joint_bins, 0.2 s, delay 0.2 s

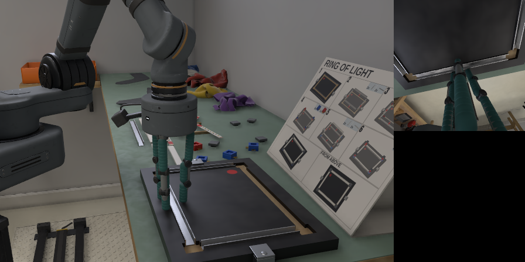R joints 12 91 27 108 -14 53 -103, 135 -371 36, 1 2 -100, -26 -97 -2, 36. Torso joints 716. Base. Camera -425 -749 381, 83 47 -30, 50 -87 0

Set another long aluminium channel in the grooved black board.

120 127 115 134 126 136 134 65 128 128 128 128
